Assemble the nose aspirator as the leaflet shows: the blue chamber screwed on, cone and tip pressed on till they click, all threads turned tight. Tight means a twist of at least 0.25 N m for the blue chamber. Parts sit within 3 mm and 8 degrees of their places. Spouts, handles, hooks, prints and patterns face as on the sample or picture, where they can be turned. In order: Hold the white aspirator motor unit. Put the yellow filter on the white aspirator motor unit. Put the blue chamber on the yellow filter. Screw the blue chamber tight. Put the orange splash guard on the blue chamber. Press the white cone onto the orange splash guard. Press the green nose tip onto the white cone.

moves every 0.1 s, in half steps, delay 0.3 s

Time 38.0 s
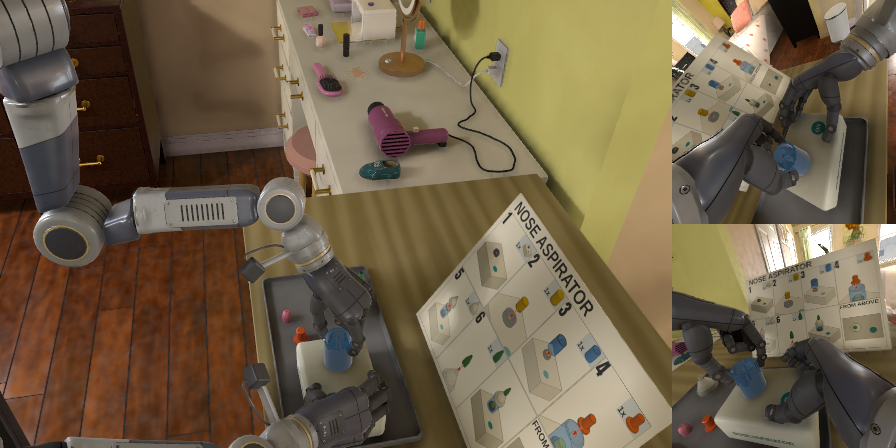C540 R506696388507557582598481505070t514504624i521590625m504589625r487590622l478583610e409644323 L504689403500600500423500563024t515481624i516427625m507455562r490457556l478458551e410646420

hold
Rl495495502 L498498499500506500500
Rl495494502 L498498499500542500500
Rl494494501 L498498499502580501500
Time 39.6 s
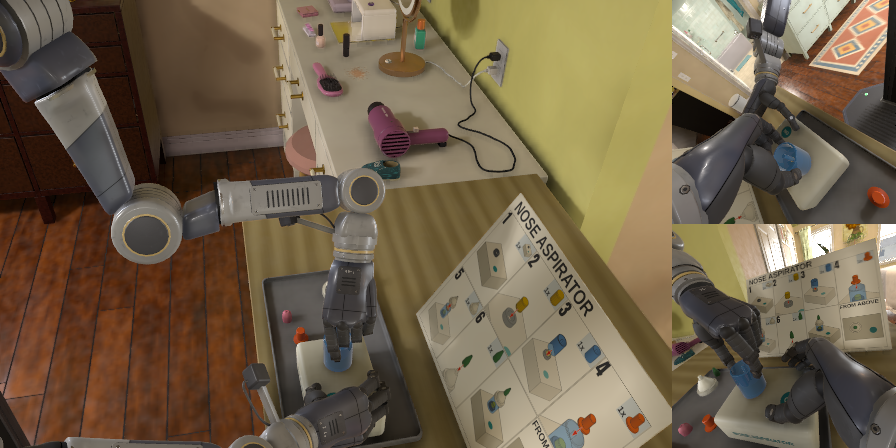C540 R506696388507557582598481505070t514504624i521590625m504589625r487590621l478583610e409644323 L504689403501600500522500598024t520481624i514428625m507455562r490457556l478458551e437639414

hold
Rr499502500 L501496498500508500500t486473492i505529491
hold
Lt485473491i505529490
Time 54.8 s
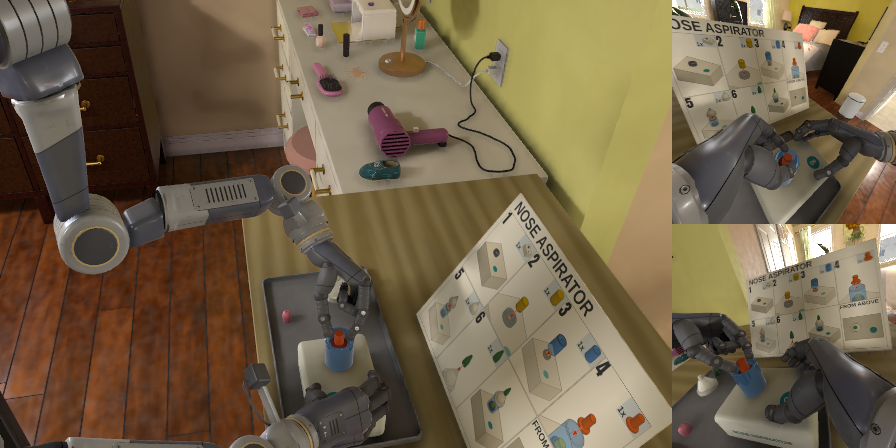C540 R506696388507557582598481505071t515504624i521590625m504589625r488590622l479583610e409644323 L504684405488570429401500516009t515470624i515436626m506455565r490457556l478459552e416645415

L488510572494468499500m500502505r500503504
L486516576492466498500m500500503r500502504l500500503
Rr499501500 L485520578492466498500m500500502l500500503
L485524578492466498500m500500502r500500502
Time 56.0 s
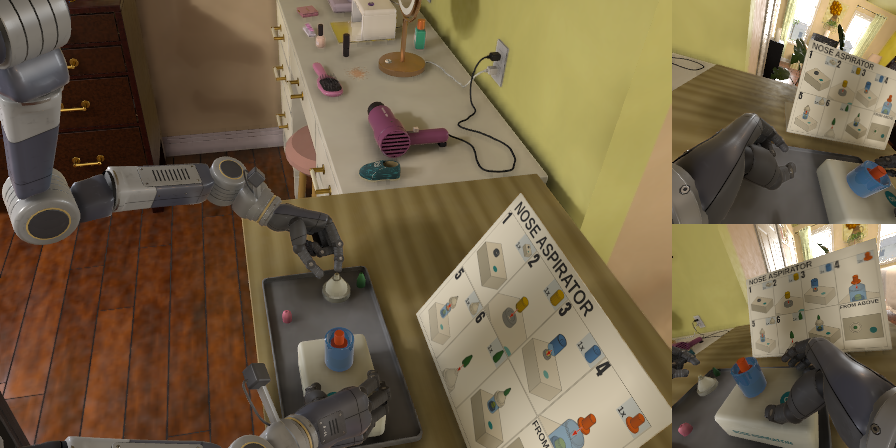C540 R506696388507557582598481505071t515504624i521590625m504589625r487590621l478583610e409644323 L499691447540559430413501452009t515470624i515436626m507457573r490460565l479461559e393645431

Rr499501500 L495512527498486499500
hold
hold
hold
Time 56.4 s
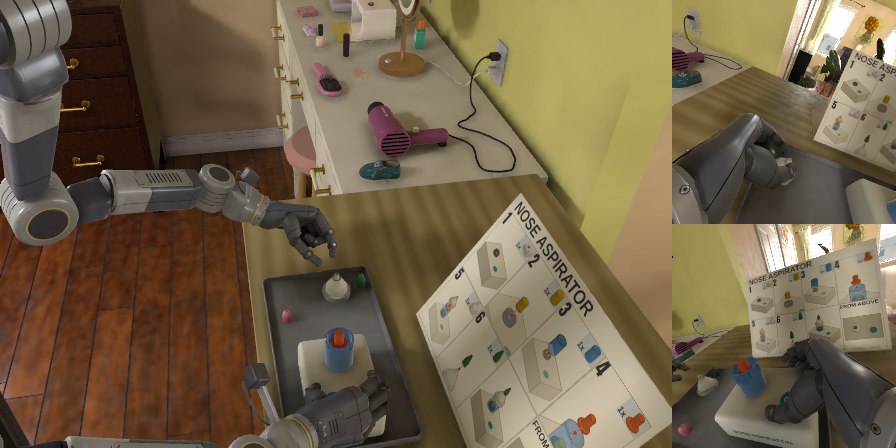C540 R506696388507557582598481505071t515504624i521590625m504589625r487591621l478583610e410644323 L497696460554556437424500435009t515470624i515436626m507457574r490460566l479461559e392645430

hold
L513512488
L526526480
Rl495494501 L523530481
L514528485
L505520494500500500500
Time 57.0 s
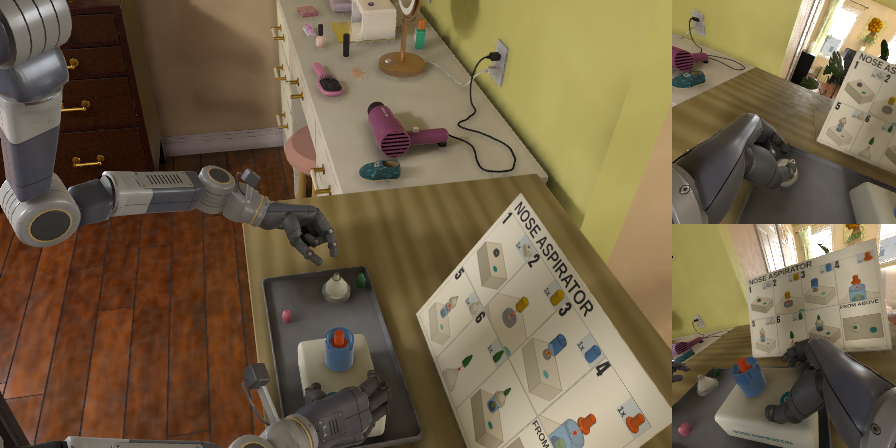C540 R506696388507557582598481505071t515504624i521590625m504589625r487591621l478583610e410644323 L500698459555556438425500434009t515470624i515436626m507457574r490460566l479461559e397646427

L501512498t500497501i501505500
L498508499t500496500i501506500
Rl495494502 Lt500496500i501506500
Rr500500501l495493502 Lt500495500i500506500
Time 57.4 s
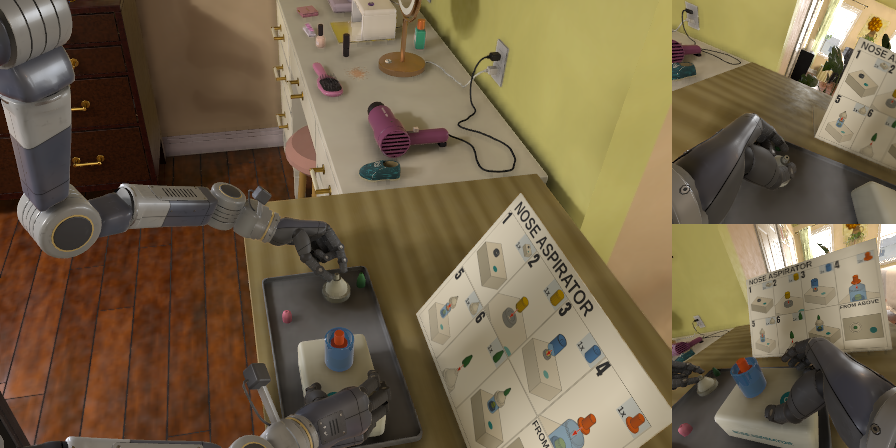C540 R506696388507557582598481505071t515504624i521590625m504589625r487590621l478583609e410644323 L503703456555556438425500434009t515470624i515436626m507457574r490460566l479461559e402646424

Lt500496500i500506500
Lt500496500i501506500
Rl495494501 L500500500t500498499i501504499
Rr499501500l495495501 Lt500493498i501507497m500499499r500499499l500500499
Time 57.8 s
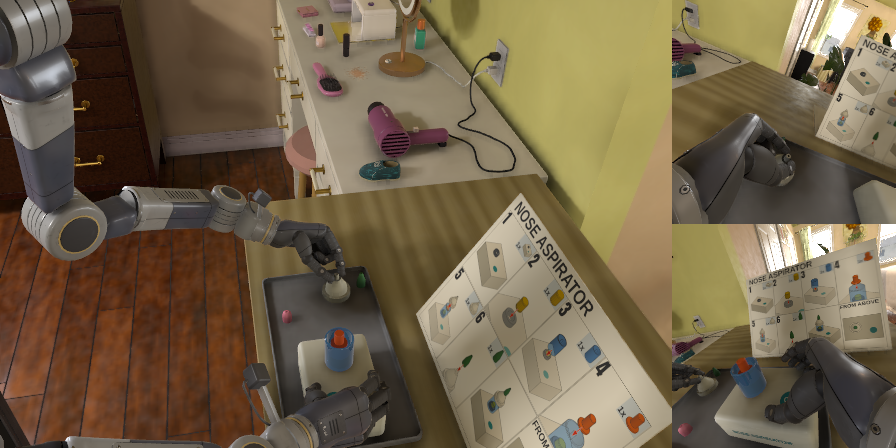C540 R506696388507557582598481505071t515504624i521590625m504589625r487590622l479583610e410644323 L503704456555556438425500434001t515466624i516442626m507457574r490460566l479461559e404646423

Lt501489496i502511495m500500497r500500497l500500497
Rr499501499l495496501 L498496499t501487496l501500497
L499478497500502500500i502512496m500500497r500500497
Rl495496501 L500456491500506500500m500500497r500500497l501499498
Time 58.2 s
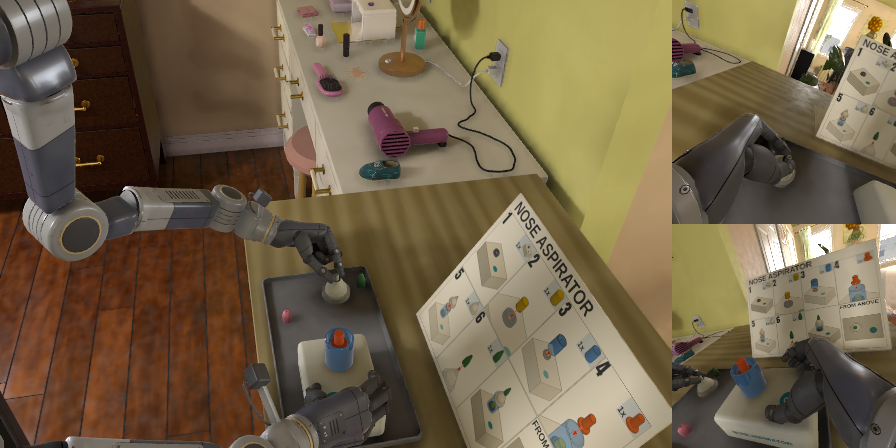C540 R506696388507557582598481505071t515504624i521590625m504589625r488590622l479582610e410644323 L503704456554556438425500434000t515465625i516445626m507457574r490460565l479461559e404646423

Rl495496501 L500438469500512500500m500500497l501499498
Rr499500500 L502430443500516500500m500500497r500500497l500500498e430488554
Rl495496501 L502430427498520499500t502488496m500500497r500500497l500500498e444486548
Rl495496501 L503434420498522499500
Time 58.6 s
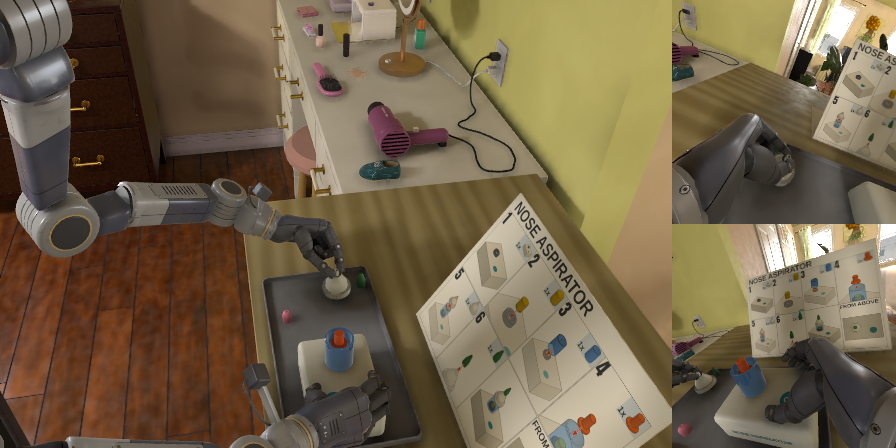C540 R506696388507557582598481505071t515504624i521590625m504589625r488591621l479583610e410644323 L503699456553556437423500436000t515464624i516445626m507457570r490460562l479461556e399646426

Rr499499500l495496501 L504438417501520498500m500500497r500499498l500499498
L505442415501520498500
L503446414498522499500
Rr499498501l494496501 L503450411498522499500m500499498r499499499l500499499
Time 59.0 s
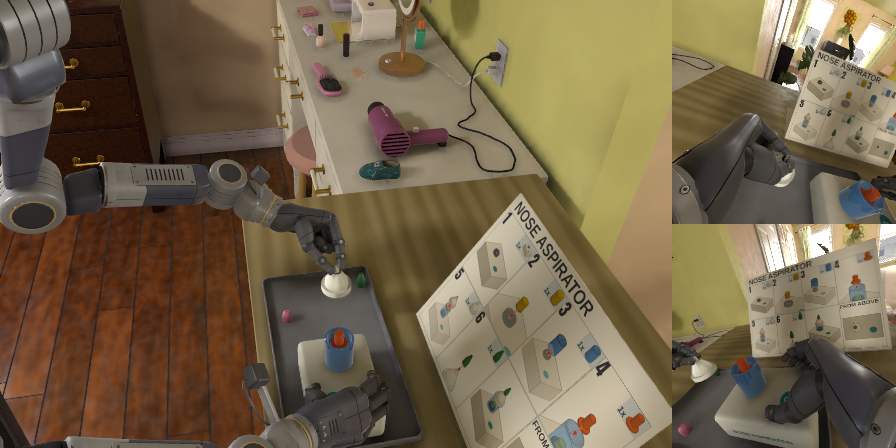C540 R506696388507557582598481505071t515504624i521590625m504589625r487591621l479583610e409644323 L503685441543556429415500448000t515464624i516445626m507457566r490460559l479460553e387643436

L504454408500522500500
L504464410500520500500e516504504
L502490429500516500500r500499499l500499499
Rr500498500 L501512453500512500500
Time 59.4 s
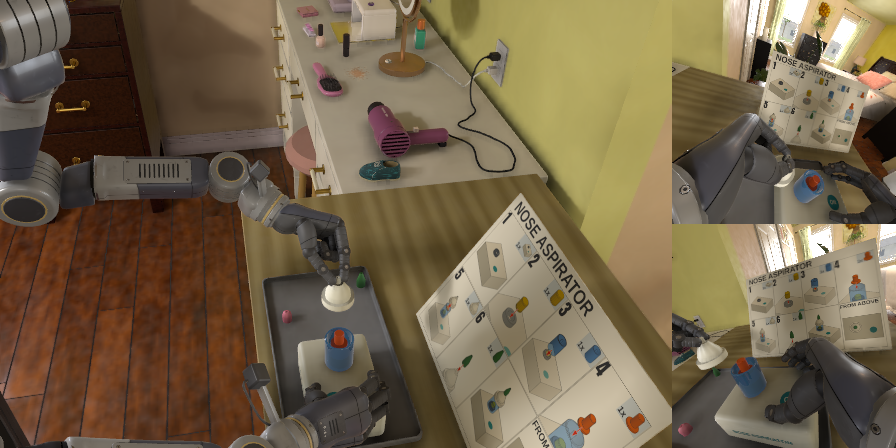C540 R506696388507557582598481505071t515504624i521590625m504589625r487591621l479583609e410644323 L503673421532556423408500462000t515464624i516445626m507456564r490459557l479459552e386643438

L499514479
hold
hold
Rl495496501
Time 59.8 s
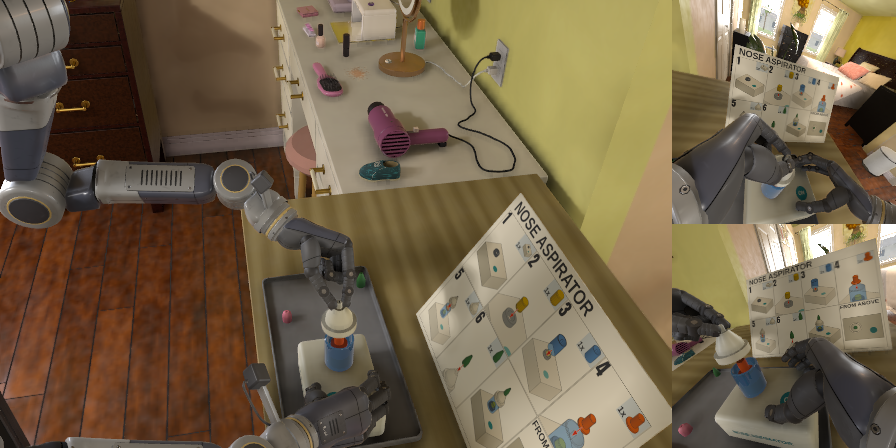C540 R506696388507557582598481505071t515504624i521590625m504589625r487591622l478583609e410644323 L504670406522556420404500474000t515464624i516445626m507455563r490458556l478458551e389643438

L500500500
Rl495495501 L500506500
L500512500
L500514500
Rl494495502 L500514500
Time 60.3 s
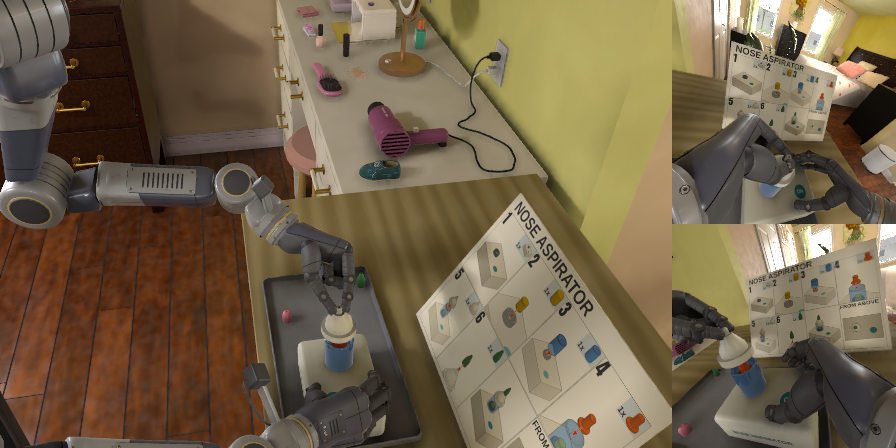C540 R506696388507557582598481505071t515504624i521590625m504589625r487590622l478583609e410644323 L504670405522556420403500474000t515464624i516445626m507455563r490458556l478458551e389644438

L498514499
Rl494494502 L498514499
L497516501
Rl494495501 L497518501
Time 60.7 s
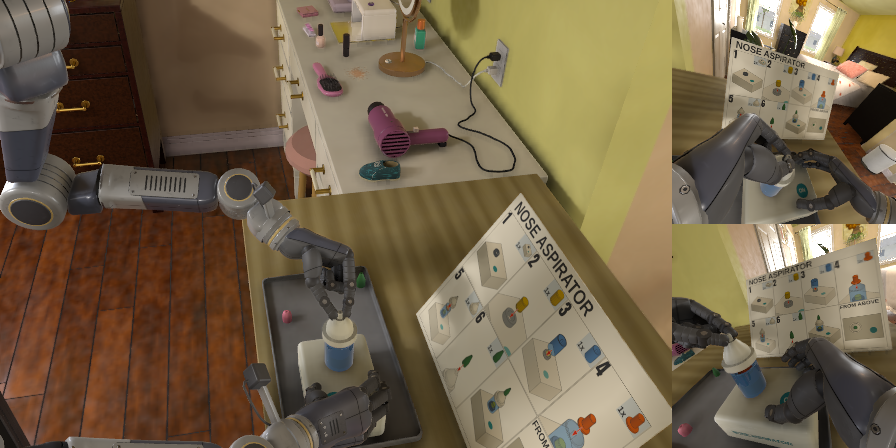C540 R506696388507557582598481505071t515504624i521590625m504589625r488590622l479582609e410644323 L504674405522556420403500474000t515464624i516445626m507455563r490458556l478458551e390644437

L497520501
Rl495500500 L495522502
L492530503
L490538502
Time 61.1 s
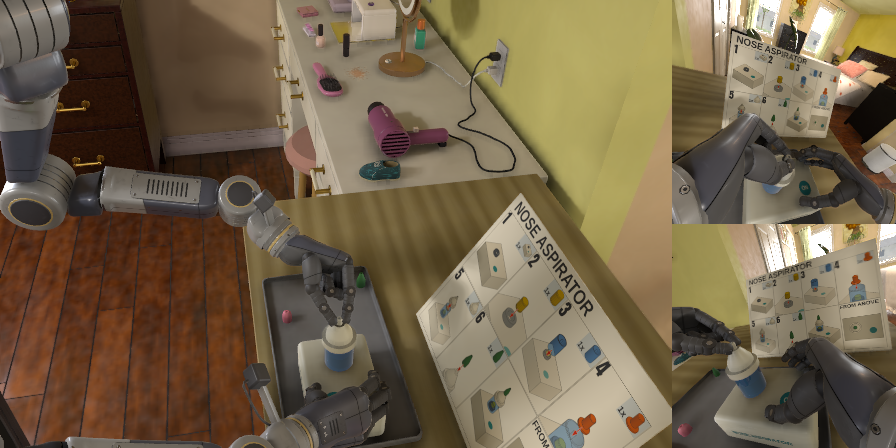C540 R506696388507557582598481505071t515504624i521590625m504589625r487590622l479582610e410644323 L504677405522556420403500474000t515464624i516445626m507455563r490458556l478458551e390644437

L488546501
L487552503
Rl495497501 L487554500
Rl495496501 L488550501
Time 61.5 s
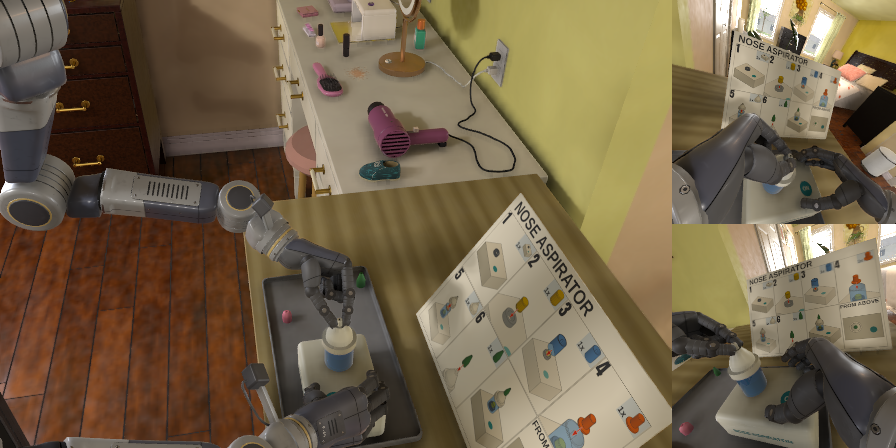C540 R506696388507557582598481505071t515504624i521590625m504589625r488591622l478584609e410644323 L504678405524554419404502473000t518464624i517445626m507455563r490458556l478458551e390644437

L491538500
Rr500497500l495495501 L495526497
L499512497
Rl494495501 L499500497
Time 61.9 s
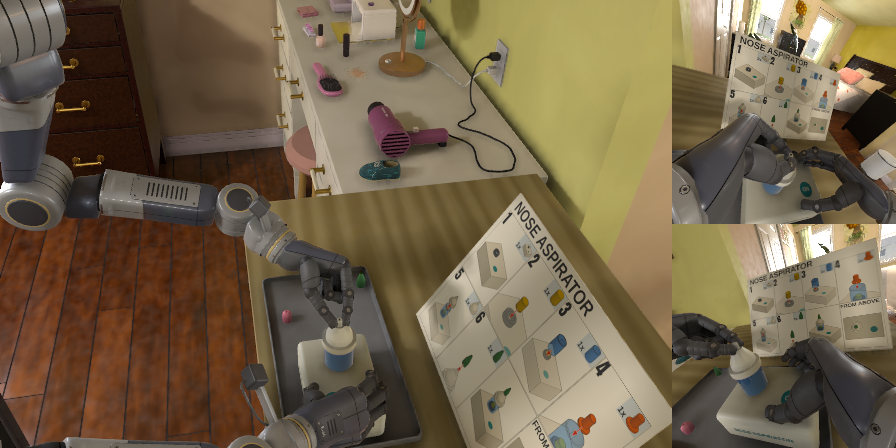C540 R505696388507556582598481505071t515504624i521590625m504589625r488591622l478585609e410644323 L504679406525553419404503473000t519463624i518445626m507455563r490458556l478458551e390644437

Rl494495501 L499494497
Rr499499500l494494502 L501492498
Rr499500500 L501492498
Le501498507
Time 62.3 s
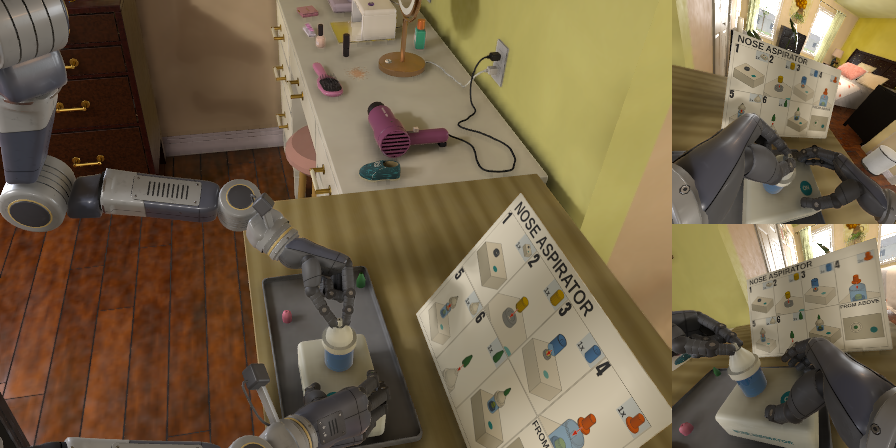C540 R506696388507557582598481505071t515504624i521590625m504589625r488589622l478584609e410645323 L504678405522555420403501474000t517464624i517445626m507455563r490458556l478458551e390644437

Rr499501500
Rl495495501
Lt503491498i502510497r500499500
Rr499502500 Lt501497499i501503499
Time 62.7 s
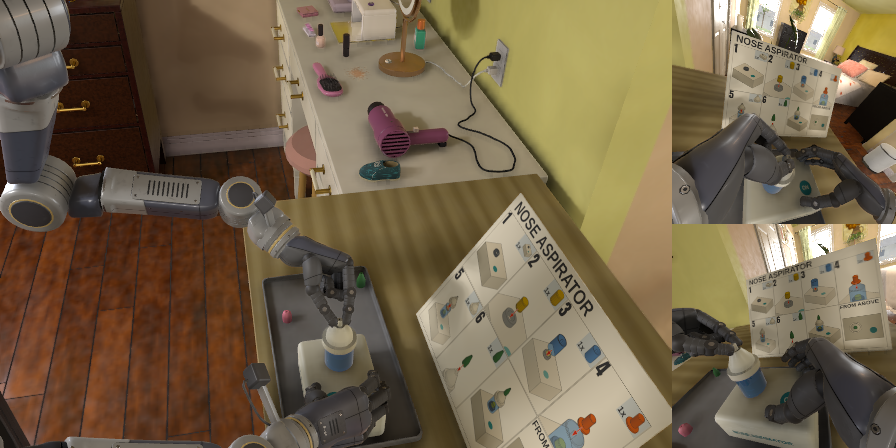C540 R506696388507557582598481505071t515504624i521590625m504589625r488589622l478583610e409645323 L504677405521556420403500474000t515464624i516445626m507455563r490458556l478458551e390644437

L498494499t500501500i500499500r500501500
Rl495494501 Lt500502500i499498500r500501500
Lt501503500i499496500
Rr499502500 Lt500504500i499495500
Rr499503500 Lt500503500i499494500m500499504r500501502l500502504
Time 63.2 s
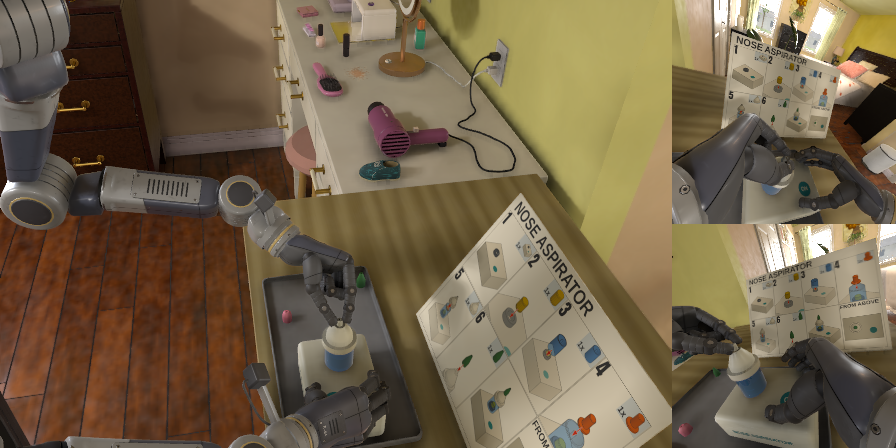C540 R506696388507557582598481505071t515504624i521590625m504589625r488589621l478583610e409644323 L504676405522556420403500474001t514465624i516444626m507455563r490458556l478458551e390644438

Lt500501500m500501504r500501506l500501503
Lm500501508r500501505l501502506
Lm500500505l500500503
L498502499i500500499m499499504r500500502l500500503
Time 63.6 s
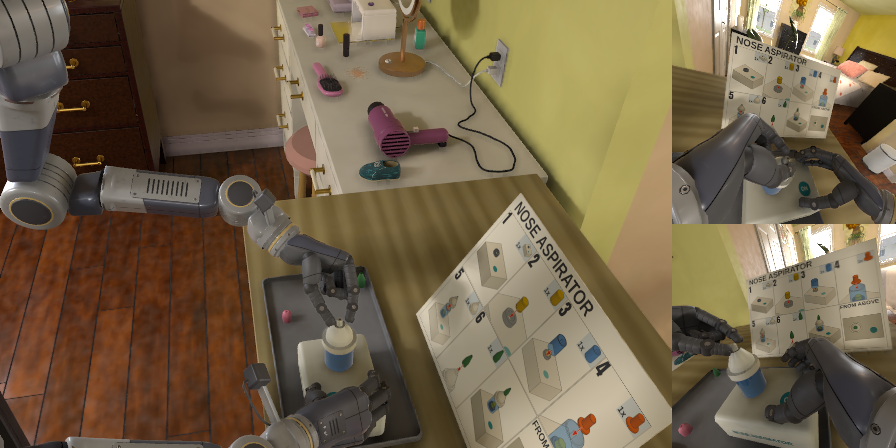C540 R506696388507557582598481505071t515504624i521590625m504589625r487590621l478583609e410644323 L504676405522556420403500474007t514469624i515439626m507455565r490459557l478459552e390644438

Lm499500502r500500502l500500502
Lm500500502
Rr500501501 Lm500500502r500500502
Rl495494501 Lm500500502r500500502l500500501
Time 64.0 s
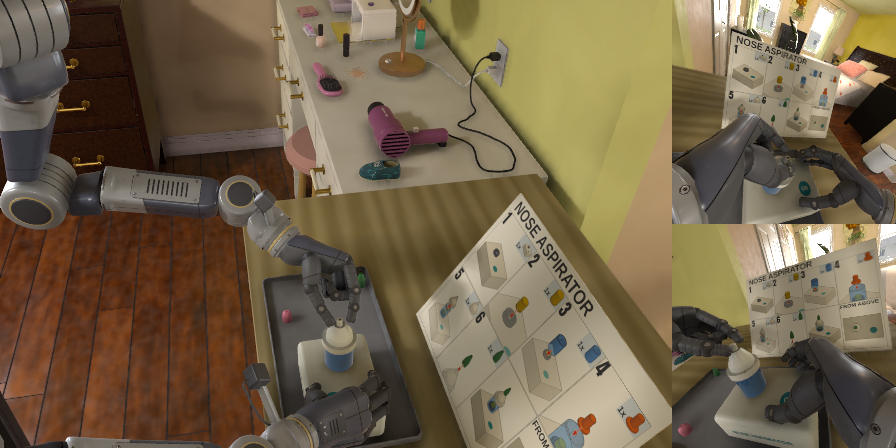C540 R506696388507557582598481505071t515504624i521590625m504589625r487591621l478583609e410644323 L504677405522556420403500474007t515469624i515437626m506456571r490460562l478460557e390644438

L498490504r500500502
L498472508502498501500r500500502
Rr499499500 L501478530505492503500t500502500i500498500l501501501
L505506561512484508500
Rr499499499 L507528582517478511500
L508538590519476512500
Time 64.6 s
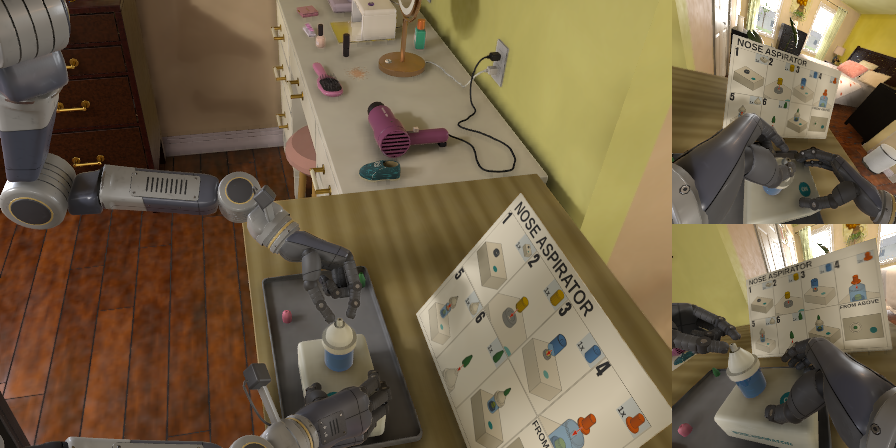C540 R506696388507557582598481505071t515504624i521590625m504589625r488591622l479582609e410644323 L504674406522557421404500473007t515469624i515437625m506456574r490460565l478460559e390644438

L507542591519474512500
Rr500499500l496494502 L508544590521474511500
L509546588521474511500
L509546588520474513500
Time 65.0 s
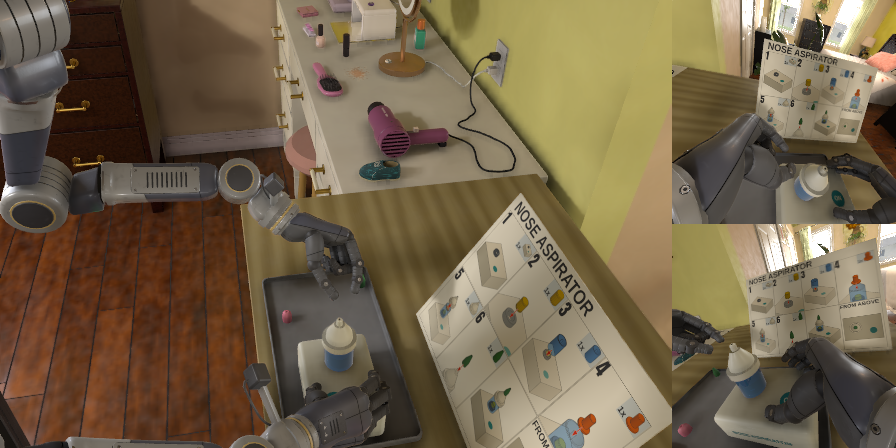C540 R506696388507557582598481505071t515504624i521590625m504589625r487591622l479582609e410644323 L506679423529567431409497459010t515471624i515436625m506456574r490460566l479461559e390644435

Rr500498500 L509548588520474513500
Rl495495501 L509548588519474512500
Rl495496501 L507544578518478509500
Rr499498500 L505538561516482508500
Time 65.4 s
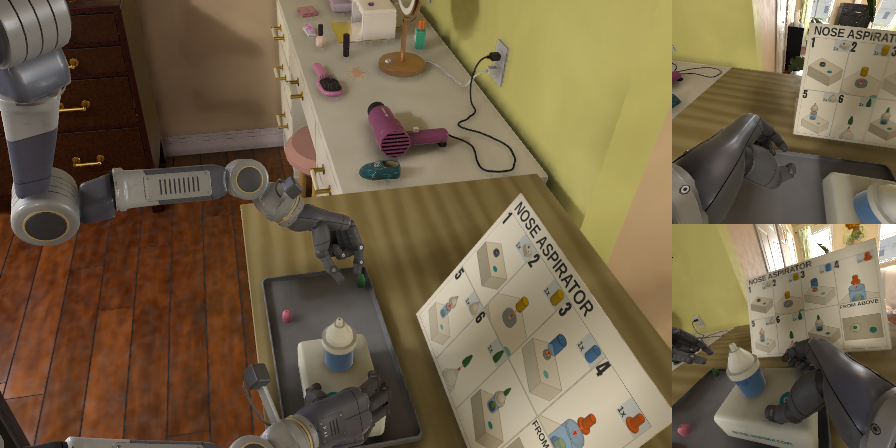C540 R506696388507557582598481505071t515504624i521590625m504589625r488591621l479582610e410644323 L508690443534579449419497441010t515471624i515436625m506456574r490460566l479461559e396646429

Rl494497501 L503526542511488505500
L500510518505494503500
Rl494498500
L499498497
